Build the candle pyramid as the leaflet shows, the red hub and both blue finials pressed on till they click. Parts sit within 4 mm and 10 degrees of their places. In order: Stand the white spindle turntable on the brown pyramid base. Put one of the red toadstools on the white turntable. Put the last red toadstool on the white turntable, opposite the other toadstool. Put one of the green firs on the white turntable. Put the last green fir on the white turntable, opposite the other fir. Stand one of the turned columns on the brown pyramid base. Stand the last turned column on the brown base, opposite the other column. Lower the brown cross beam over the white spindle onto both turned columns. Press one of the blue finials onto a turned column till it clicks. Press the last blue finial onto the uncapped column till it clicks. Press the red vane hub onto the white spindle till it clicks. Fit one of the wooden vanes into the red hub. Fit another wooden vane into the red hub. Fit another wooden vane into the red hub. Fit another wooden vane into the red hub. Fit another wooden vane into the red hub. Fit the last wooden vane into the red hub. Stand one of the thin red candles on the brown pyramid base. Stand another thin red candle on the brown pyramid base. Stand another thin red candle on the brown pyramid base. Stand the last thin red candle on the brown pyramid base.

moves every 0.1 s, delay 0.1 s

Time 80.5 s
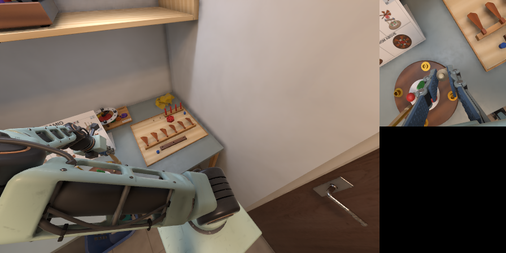C548 R393649331490594533596500529022e448533254

R487504487499500500500
R494503495
hold
hold
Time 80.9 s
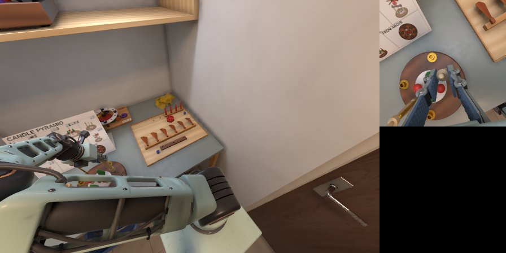C548 R387651324490594532596500529022e447536249

hold
hold
R500502500
R501504500
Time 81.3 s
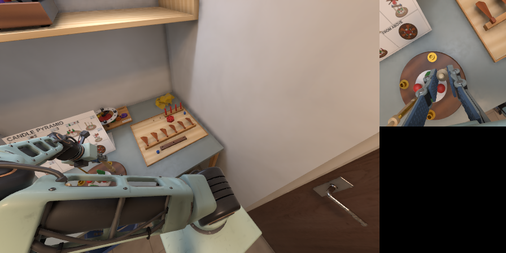C548 R387651324490594532596500529022e446536250

R501506500500501500500e497505497
R500506500
R500506500
R500505501
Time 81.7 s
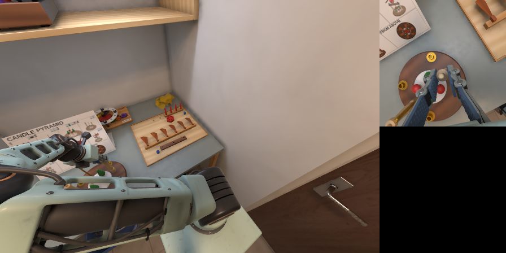C548 R387654324490594532596500528022e445538249

R501505500
R500506500
R500506500
R500506500
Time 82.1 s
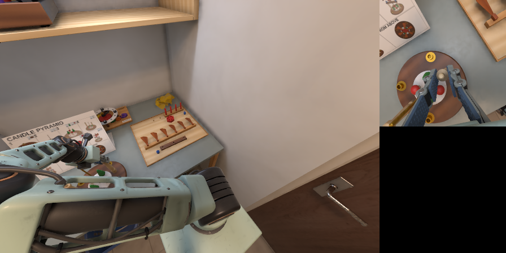C548 R387656324490594532596500528022e444539250

R500506500
R500506500
hold
R500501500
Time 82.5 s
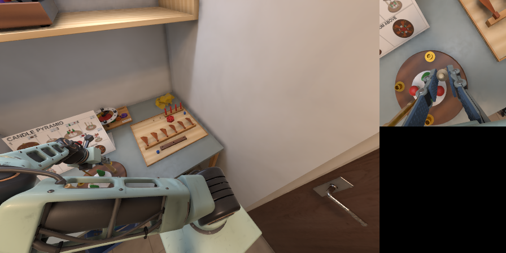C548 R387658324490594532596500528022e444540250

hold
hold
R500500500500500500514
hold
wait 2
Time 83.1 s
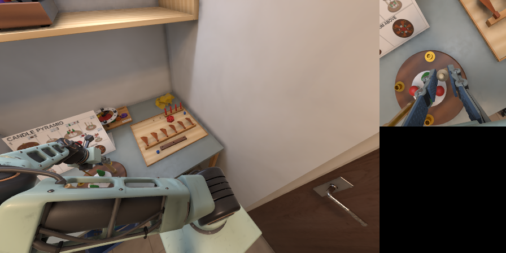C548 R387658324490594532596500528035e443540250

R500498500
R501490498
R503481496500501500500
R508472492499506500500
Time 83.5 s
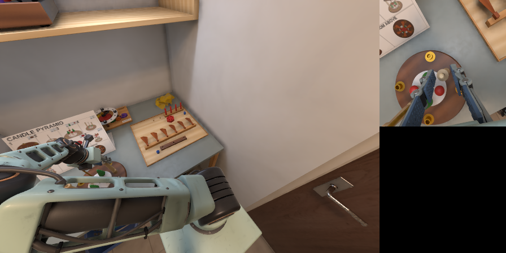C548 R388656323490594532596500528036e446538249

R514470491497510500500
R521478497497511499500
R528490507497512499500
R534503517496515499500
